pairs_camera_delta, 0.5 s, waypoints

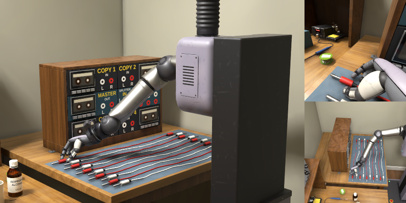R -311 204 1677, -49 81 -32, -68 -14 72, 14, tips 12 21 104, 13 58 105, 6 36 63, -9 34 56. Base. Camera 1334, 0 -98 -19

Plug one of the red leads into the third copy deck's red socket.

position x=-2 y=+6 z=-1 rotation rx=+0.0 ry=+0.0 rz=+0.0 grip=-5 thumb thumb_x=+0 thumb_y=+5 thumb_z=+0 index index_x=+0 index_y=-4 index_z=+0 middle middle_x=+0 middle_y=+0 middle_z=+0 ring ring_x=+0 ring_y=+0 ring_z=+0
